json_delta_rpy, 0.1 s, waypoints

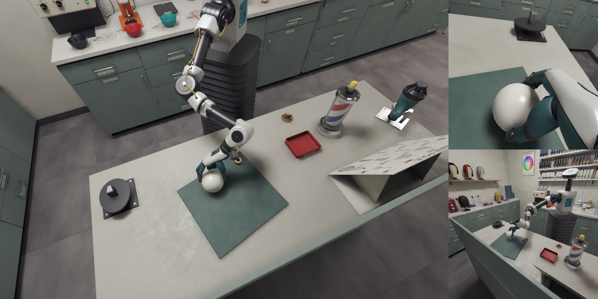R 263 -729 65, 16 -39 -91, -93 -38 1, 80, tips 15 0 125, 24 96 126, 6 94 126, -10 40 58, -21 40 52. Base. Camera 503 -1049 841, -28 50 -82, 90 44 -4

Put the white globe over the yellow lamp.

{"arm": {"position": {"x": 17.3, "y": 8.6, "z": 35.3}, "rotation": {"roll": -0.2, "pitch": -0.1, "yaw": -0.5}, "grip": 0.68, "thumb": {"thumb_x": 0.3, "thumb_y": 13.2, "thumb_z": 1.0}, "index": {"index_x": -0.4, "index_y": -8.0, "index_z": 0.9}, "middle": {"middle_x": 0.1, "middle_y": -6.8, "middle_z": 0.0}, "ring": {"ring_x": -0.5, "ring_y": 0.5, "ring_z": -0.5}, "little": {"little_x": 0.5, "little_y": -0.2, "little_z": 0.1}}, "base": {"forward": -0.2, "left": -0.5, "turn_left": 0.0}}
